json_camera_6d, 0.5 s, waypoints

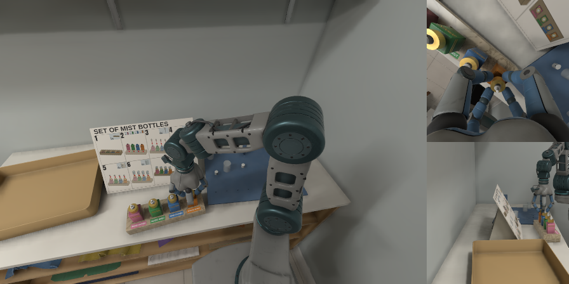R -89 193 661, 1 72 70, 98 -13 13, 32, tips 0 -26 156, 26 0 157, 0 26 157, -26 0 157. Base. Camera 717, 0 -72 -70
{"arm": {"position": [-0.089, 0.193, 0.661], "rotation": [-0.181, -0.686, 0.705, 0.983, -0.130, 0.126], "gripper": 0.032, "thumb": [0.000, -0.026, 0.156], "index": [0.026, 0.000, 0.157], "middle": [0.000, 0.026, 0.157], "ring": [-0.026, 0.000, 0.157]}, "base": [0.000, 0.000, 0.000]}

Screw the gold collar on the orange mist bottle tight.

{"arm": {"position": [-0.089, 0.193, 0.660], "rotation": [-0.967, -0.175, 0.186, 0.256, -0.673, 0.694], "gripper": 0.034, "thumb": [0.000, -0.026, 0.156], "index": [0.027, 0.000, 0.157], "middle": [0.000, 0.028, 0.157], "ring": [-0.027, 0.000, 0.157]}, "base": [0.000, 0.000, 0.000]}
